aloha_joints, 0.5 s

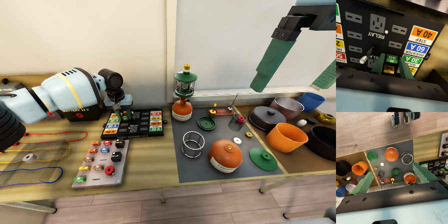R joints 8 135 60 110 -41 97 -124, 365 -231 363, 0 0 -100, 0 100 0, 110. L joints 120 24 -97 66 93 -84 41, 635 180 41, 0 -1 -100, 0 100 -1, 39. Torso joints 367. Base. Camera 211 -7 454, 73 -6 -68, -8 -100 0
[2.103, 0.426, -1.685, 1.155, 1.629, -1.468, 0.722, 0.35, 0.146, 2.357, 1.043, 1.926, -0.714, 1.701, -2.171, 1.00, 0.367, 0.000, 0.000, 0.000]

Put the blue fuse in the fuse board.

[2.167, 0.525, -1.663, 1.343, 1.652, -1.526, 0.809, 0.35, 0.145, 2.357, 1.042, 1.928, -0.714, 1.699, -2.169, 1.00, 0.368, 0.000, 0.000, 0.000]
